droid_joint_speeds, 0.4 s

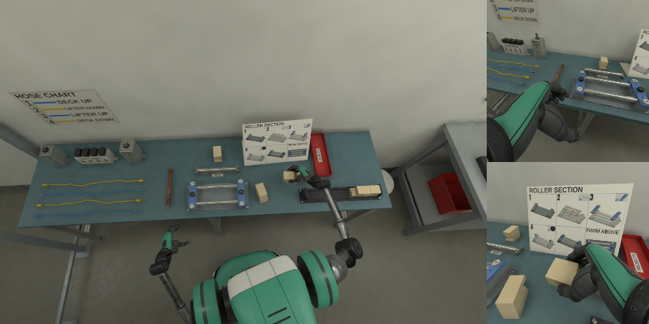R joints 9 49 -6 88 76 -46 18, 530 -342 146, 14 61 -78, 97 -23 0, 44, tips 14 17 124, 21 77 125, 4 77 125, -12 76 121, -28 76 109. L joints -24 14 34 132 56 -74 18, 352 307 191, 18 -58 -79, -95 -31 1, 76, tips 15 -1 125, 21 -92 126, 4 -93 125, -12 -93 122, -28 -94 107. Torso joints 408. Base. Camera 95 66 1511, 40 -11 -91, -26 -97 1

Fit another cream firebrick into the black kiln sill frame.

[-0.64, 0.18, 0.64, -0.03, 0.60, -0.15, -0.64, 0.69, 0.003, 0.006, -0.003, 0.000, 0.000, 0.000, 0.000, 0.000, 0.000, 0.000, 0.000, 0.000, 0.000, 0.000, 0.000, 0.00, 0.00, 0.00, 0.00, 0.00, 0.00, 0.00, 0.20, 0.000, 0.000, 0.000, 0.000, 0.000, 0.000, 0.000, 0.000, 0.000, 0.000, 0.000, 0.000, 0.000, 0.000, 0.000, 0.000, 0.000, 0.000, 0.000]
